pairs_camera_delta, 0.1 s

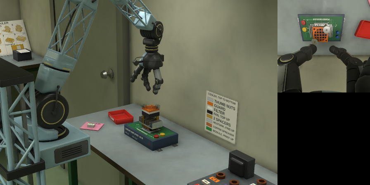R 60 -22 2101, 1 95 32, -52 -27 81, 34, tips 0 -31 175, 30 124 157, 0 26 178, -30 124 157. Camera 896, 0 -95 -32

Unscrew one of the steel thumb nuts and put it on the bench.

position x=-2 y=+2 z=+0 rotation rx=+0.1 ry=+16.9 rz=+5.6 grip=+4 thumb thumb_x=+0 thumb_y=-1 thumb_z=+1 index index_x=+0 index_y=+1 index_z=-1 middle middle_x=+0 middle_y=+4 middle_z=+1 ring ring_x=+0 ring_y=+1 ring_z=-1
